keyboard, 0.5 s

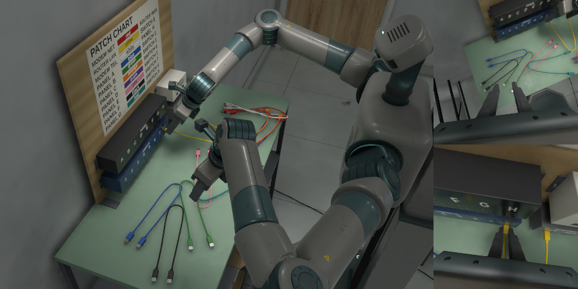R -154 980 1164, -46 87 17, 34 0 94, 14. L -27 791 693, -30 93 22, 58 0 81, 36. Base. Camera 1054, 1 67 74, 100 -2 0

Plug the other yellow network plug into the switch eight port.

R> d9 f2 s3 x14 L> a1
